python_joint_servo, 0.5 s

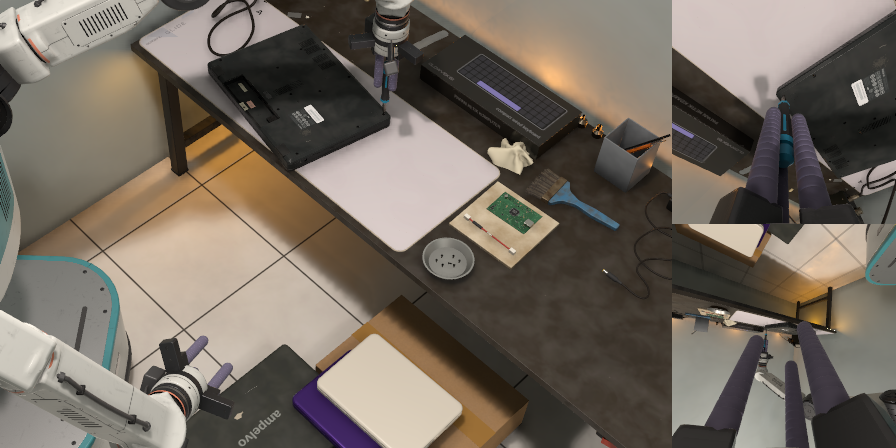R joints 157 27 -13 131 72 -52 -9, 472 -185 161, 22 79 -57, -70 -28 -66, 48. L joints 115 21 -1 44 15 -83 110, 761 485 125, 0 0 -100, -97 -22 0, 17. Torso joints 314. Camera 648 -1043 1582, 1 62 -78, 100 2 3
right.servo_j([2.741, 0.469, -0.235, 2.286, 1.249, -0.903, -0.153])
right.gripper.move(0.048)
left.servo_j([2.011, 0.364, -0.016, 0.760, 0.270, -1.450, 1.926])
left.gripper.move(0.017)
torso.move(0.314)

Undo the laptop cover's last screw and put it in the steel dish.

right.servo_j([2.741, 0.470, -0.235, 2.286, 1.249, -0.902, -0.155])
left.servo_j([2.025, 0.349, -0.058, 0.778, 0.314, -1.438, 1.839])
left.gripper.move(0.000)
